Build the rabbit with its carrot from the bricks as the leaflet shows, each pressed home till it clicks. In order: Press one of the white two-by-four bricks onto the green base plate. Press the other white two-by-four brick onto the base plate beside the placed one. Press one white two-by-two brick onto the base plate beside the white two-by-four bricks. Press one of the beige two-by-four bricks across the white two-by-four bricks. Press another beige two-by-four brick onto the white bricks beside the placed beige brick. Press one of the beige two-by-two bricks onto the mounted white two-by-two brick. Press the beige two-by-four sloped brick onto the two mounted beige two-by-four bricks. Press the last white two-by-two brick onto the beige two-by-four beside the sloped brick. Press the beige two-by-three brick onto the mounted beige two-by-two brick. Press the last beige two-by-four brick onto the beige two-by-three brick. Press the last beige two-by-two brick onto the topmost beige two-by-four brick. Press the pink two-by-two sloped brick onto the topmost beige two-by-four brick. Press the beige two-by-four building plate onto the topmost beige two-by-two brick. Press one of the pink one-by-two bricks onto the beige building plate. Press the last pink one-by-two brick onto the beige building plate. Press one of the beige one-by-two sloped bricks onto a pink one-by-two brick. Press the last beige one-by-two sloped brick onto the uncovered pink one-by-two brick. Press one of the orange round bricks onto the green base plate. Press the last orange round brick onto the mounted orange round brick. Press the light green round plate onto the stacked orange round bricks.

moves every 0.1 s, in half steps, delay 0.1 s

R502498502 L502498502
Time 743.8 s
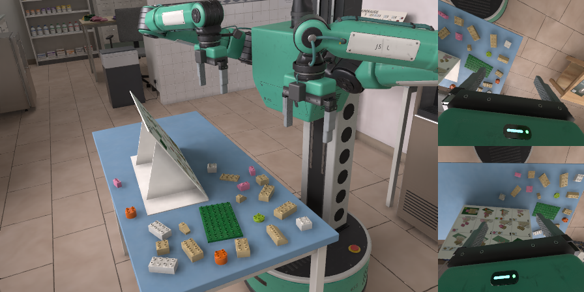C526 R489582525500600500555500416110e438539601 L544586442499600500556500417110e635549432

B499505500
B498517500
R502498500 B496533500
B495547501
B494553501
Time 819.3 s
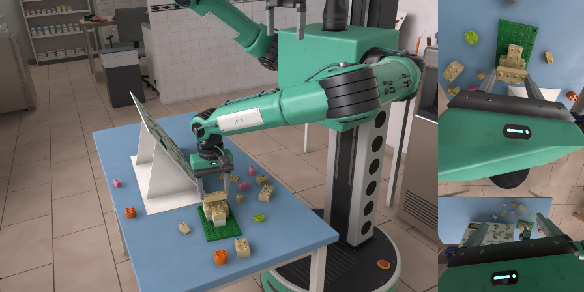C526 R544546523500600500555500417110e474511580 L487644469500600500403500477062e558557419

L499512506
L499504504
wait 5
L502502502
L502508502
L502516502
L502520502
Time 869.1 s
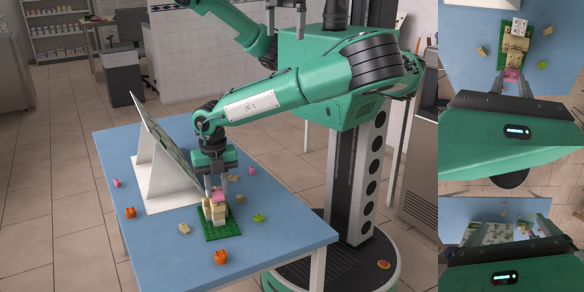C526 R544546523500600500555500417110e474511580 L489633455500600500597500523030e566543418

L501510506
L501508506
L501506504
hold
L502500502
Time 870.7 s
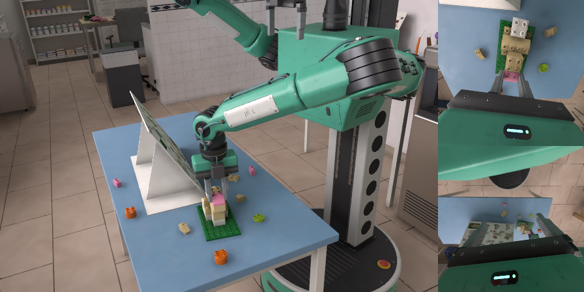C526 R544546524500600500555500417110e474511580 L489636456500600500597500523030e565545418

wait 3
L502504500
L502500500500500500511
L502498500
hold
hold
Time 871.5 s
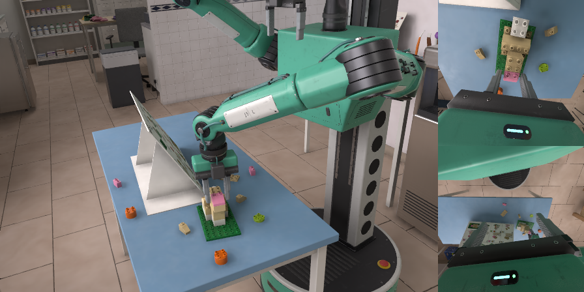C526 R544546523501600500555500417110e474511580 L489637456500600500597500522041e566545418

L502494502
L500480502
L500464502e503482505
L501448506500504500500e505474507
L503442519500508500539
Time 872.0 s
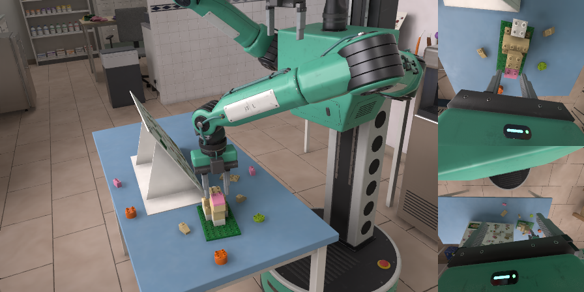C526 R544546523500600500555500417110e474511580 L489630456500600500598500522041e567541418

L506460552500514500500
L511490585500520500500
L514518609500524500500e452500535
L517538616500524500500e443506542
L518548618500524500500e436514547
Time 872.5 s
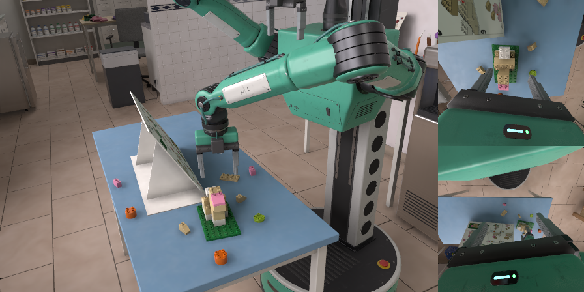C526 R544546523500600500555500417110e474511580 L492629478500600500600500504080e559538425

L518548618500524500500e433520552
L518544620500524500500e432522558
L518540620502522500500e436522563
L517536614502522500500
L515532599500522500500
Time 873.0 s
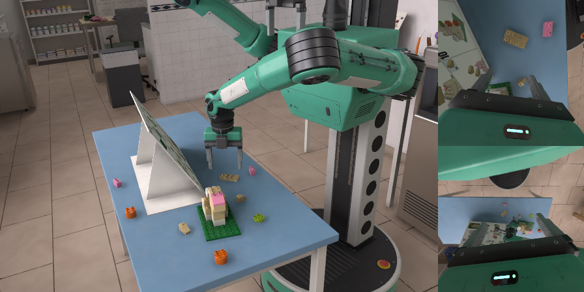C526 R544546524500600500555500417110e474511580 L497642512500600500598500480080e542543441

L511534573500520500500
L507536546502516500500
L505530521
L503518505500504500500
L502508500
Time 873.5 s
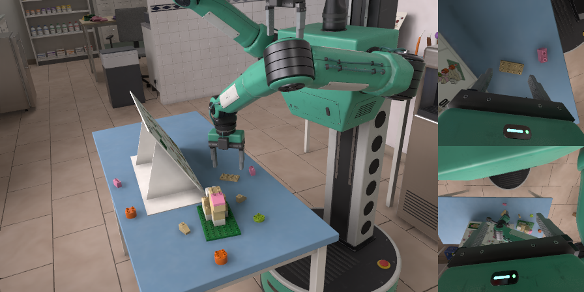C526 R544546524500600500555500417110e474511580 L498650520501600500596499471080e535549449

hold
hold
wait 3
L502498498
hold
L502498498
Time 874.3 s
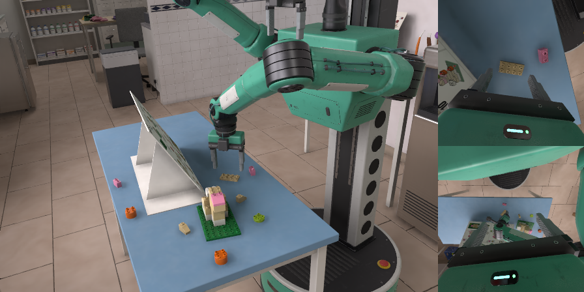C526 R544546524500600500555500417110e474511580 L498650520501600500596499471080e535549449

hold
hold
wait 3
L502512502
L503524505
L503532505e491518507
